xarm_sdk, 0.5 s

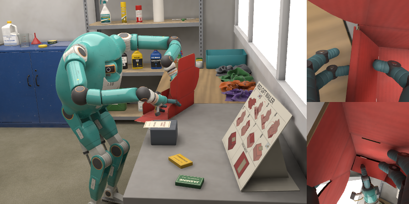R 575 -102 845, 23 83 -50, -94 5 -34, 81, tips 0 -46 146, 12 59 146, -12 45 147. L 572 103 842, 52 2 -85, 0 -100 -2, 44, tips 0 32 131, 12 -40 147, -12 -17 130. Base. Camera 1409 -1762 1463, -47 83 -30, 88 48 -4
right.set_servo_cartesian([574.5, -102.3, 845.0, -145.8, 52.7, -64.7])
right.set_gripper_position(545)
right.move_thumb(0.0, -46.0, 145.9)
right.move_index(11.5, 58.9, 146.3)
right.move_middle(-11.5, 45.1, 146.5)
left.set_servo_cartesian([572.1, 102.6, 842.1, -178.4, -31.3, -1.0])
left.set_gripper_position(296)
left.move_thumb(0.0, 32.4, 130.9)
left.move_index(11.5, -40.1, 146.8)
left.move_middle(-11.5, -17.2, 129.6)
base.move(0.0, 0.0, 0.0)

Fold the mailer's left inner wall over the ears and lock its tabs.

right.set_servo_cartesian([574.6, -103.6, 838.7, -146.1, 52.2, -64.9])
right.set_gripper_position(500)
right.move_thumb(0.0, -43.5, 145.4)
right.move_index(11.5, 48.7, 146.1)
right.move_middle(-11.5, 42.1, 146.5)
left.set_servo_cartesian([572.4, 102.8, 840.5, -178.3, -31.2, -1.0])
left.set_gripper_position(264)
left.move_thumb(0.0, 29.5, 129.9)
left.move_index(11.5, -38.4, 146.2)
left.move_middle(-11.5, -16.2, 129.5)
